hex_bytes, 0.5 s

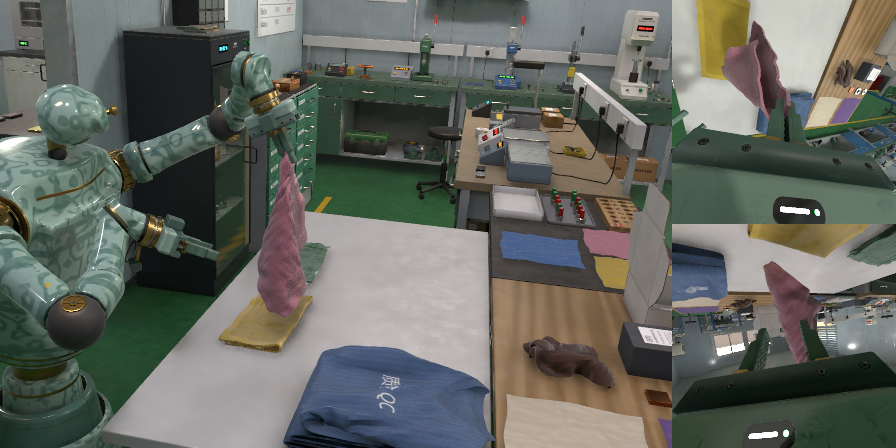R -249 551 1327, 83 43 35, -42 7 91, 43. L -86 366 1442, 43 90 -7, 88 -43 -18, 3. Base. Camera 1599, 2 34 94, 100 -5 0

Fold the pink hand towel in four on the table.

82582680C7907F38129B387F8308378459EFB68FFF800800800
